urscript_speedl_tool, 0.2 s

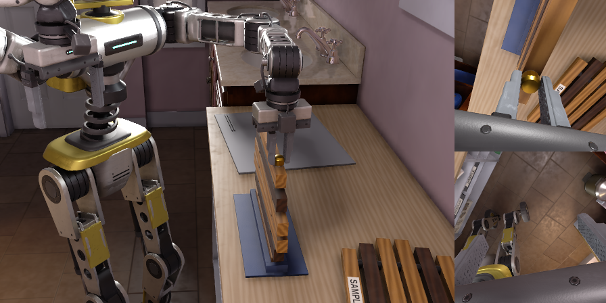R -268 341 820, 0 100 0, -62 0 -78, 110. L 113 506 964, 0 100 0, 98 0 22, 22. Base. Camera 778, 0 46 89, 100 -1 0

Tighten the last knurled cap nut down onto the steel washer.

speedl(in_tool([0.000, 0.000, 0.000, 0.00, 0.00, 0.00]), a=5) # right
rq_move(0) # right
speedl(in_tool([0.000, 0.000, 0.000, 0.00, 0.00, -0.02]), a=5) # left
rq_move(176) # left
set_base([0.000, 0.000, 0.00])
